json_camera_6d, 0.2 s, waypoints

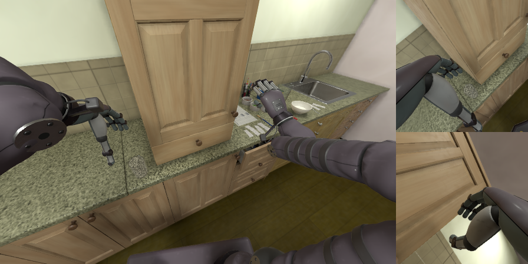R 245 -157 613, -14 -48 87, -42 -76 -49, 50, tips 15 9 139, 21 74 140, 4 75 140, -12 75 136, -27 78 121. L -230 29 407, 13 72 69, 13 67 -73, 114, tips 15 24 137, 21 -109 141, 4 -109 140, -13 -110 136, -28 -111 118. Camera 1564, 0 -76 -65
{"right": {"position": [0.245, -0.157, 0.613], "rotation": [-0.898, 0.431, 0.091, -0.417, -0.764, -0.493], "gripper": 0.050, "thumb": [0.015, 0.009, 0.139], "index": [0.021, 0.074, 0.140], "middle": [0.004, 0.075, 0.140], "ring": [-0.012, 0.075, 0.136], "little": [-0.027, 0.078, 0.121]}, "left": {"position": [-0.230, 0.029, 0.407], "rotation": [0.982, -0.188, 0.009, 0.135, 0.673, -0.728], "gripper": 0.114, "thumb": [0.015, 0.024, 0.137], "index": [0.021, -0.109, 0.141], "middle": [0.004, -0.109, 0.140], "ring": [-0.013, -0.110, 0.136], "little": [-0.028, -0.111, 0.118]}}

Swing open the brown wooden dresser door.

{"right": {"position": [0.238, -0.157, 0.631], "rotation": [-0.873, 0.481, 0.080, -0.412, -0.639, -0.650], "gripper": 0.050, "thumb": [0.015, 0.009, 0.140], "index": [0.021, 0.073, 0.141], "middle": [0.004, 0.075, 0.140], "ring": [-0.012, 0.076, 0.136], "little": [-0.027, 0.078, 0.121]}, "left": {"position": [-0.230, 0.029, 0.407], "rotation": [0.982, -0.187, 0.009, 0.135, 0.672, -0.728], "gripper": 0.114, "thumb": [0.015, 0.024, 0.137], "index": [0.021, -0.109, 0.141], "middle": [0.004, -0.109, 0.141], "ring": [-0.013, -0.110, 0.136], "little": [-0.028, -0.111, 0.118]}}
